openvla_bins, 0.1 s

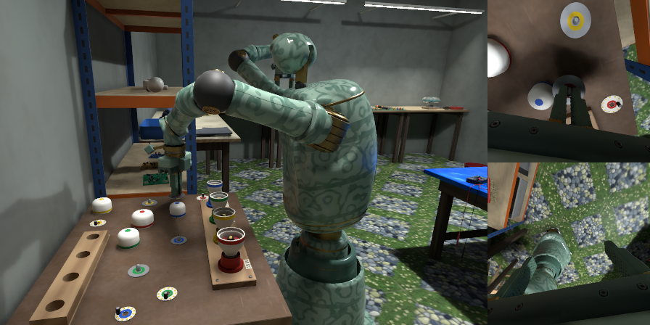R 200 -343 1517, -2 97 26, 65 -19 74, 110. L -214 91 971, -2 96 27, 41 -24 88, 8. Base. Camera 411, 2 -96 -27

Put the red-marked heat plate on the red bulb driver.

128 128 128 128 128 128 255 136 122 113 128 122 126 0 128 128 128
